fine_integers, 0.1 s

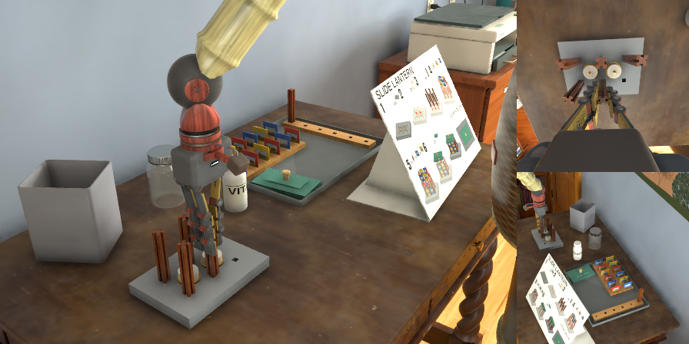R 669 313 105, -1 -1 -100, -38 -92 1, 15. Base. Camera 350 1041 629, 27 -85 -45, -96 -28 -3
66901,31349,10504,30742,-6127,-117,1499,0,0,0

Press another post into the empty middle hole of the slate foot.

66929,31366,10468,30750,-6128,-103,17,-10,8,0
